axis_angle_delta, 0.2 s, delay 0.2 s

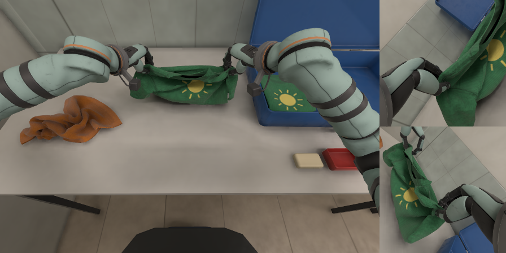R 572 -112 195, 36 13 -93, 78 51 37, 1, tips 13 34 103, 18 47 105, 3 49 105. L 602 125 175, 35 -12 -93, -86 34 -37, 0, tips 14 -36 103, 17 -50 105, 4 -48 105. Base. Head 0 44. Camera 185 0 497, 55 0 -83, 0 -100 0

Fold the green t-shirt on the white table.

right position: -4.3 0.0 -4.0; rotation: -0.41 0.80 0.45 5.2; gripper: 0.0; thumb: 0.1 1.5 -0.6; index: -0.1 -1.2 -0.5; middle: 0.0 -0.4 -0.3
left position: -3.5 0.0 -3.5; rotation: 0.18 0.97 0.15 3.8; gripper: 0.0; thumb: 0.1 -1.4 -0.6; index: 0.0 1.2 -0.5; middle: 0.0 0.5 -0.3
base: 0.0 0.0 0.0
